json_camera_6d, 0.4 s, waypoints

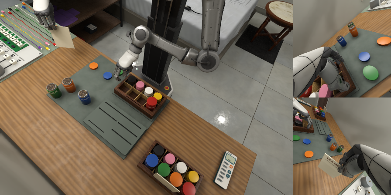R -476 -363 805, -10 52 85, 7 86 -51, 0, tips 18 46 133, 25 60 134, 7 58 132, -11 43 71. L -123 -131 864, -10 51 85, 66 -61 44, 72, tips 11 -6 134, 26 -95 136, 7 -95 135, -11 -43 71. Base. Camera 770, 10 -51 -85
{"right": {"position": [-0.476, -0.363, 0.805], "rotation": [0.993, -0.006, 0.120, 0.067, 0.856, -0.513], "gripper": 0.000, "thumb": [0.018, 0.046, 0.133], "index": [0.025, 0.060, 0.134], "middle": [0.007, 0.058, 0.132], "ring": [-0.011, 0.043, 0.071]}, "left": {"position": [-0.123, -0.131, 0.864], "rotation": [-0.745, -0.606, 0.277, 0.659, -0.609, 0.441], "gripper": 0.072, "thumb": [0.011, -0.006, 0.134], "index": [0.026, -0.095, 0.136], "middle": [0.007, -0.095, 0.135], "ring": [-0.011, -0.043, 0.071]}, "base": [0.000, 0.000, 0.000]}

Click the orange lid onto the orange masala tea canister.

{"right": {"position": [-0.477, -0.363, 0.806], "rotation": [0.993, -0.006, 0.120, 0.067, 0.856, -0.513], "gripper": 0.000, "thumb": [0.022, 0.066, 0.124], "index": [0.023, 0.050, 0.130], "middle": [0.006, 0.049, 0.128], "ring": [-0.011, 0.043, 0.071]}, "left": {"position": [-0.265, -0.197, 0.903], "rotation": [-0.744, -0.607, 0.278, 0.660, -0.608, 0.441], "gripper": 0.072, "thumb": [0.012, -0.006, 0.134], "index": [0.026, -0.095, 0.136], "middle": [0.007, -0.095, 0.135], "ring": [-0.011, -0.043, 0.072]}, "base": [0.000, 0.000, 0.000]}
